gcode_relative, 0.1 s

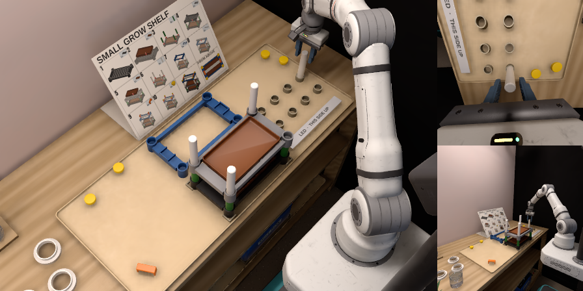R 563 -375 120, 0 0 -100, 100 9 0, 40. Base. Camera -27 625 1286, 39 -40 -83, -71 -70 0

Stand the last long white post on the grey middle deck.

G91 G1 X0.0 Y0.0 Z-0.5 A0.0 B0.0 C0.0 S8.7
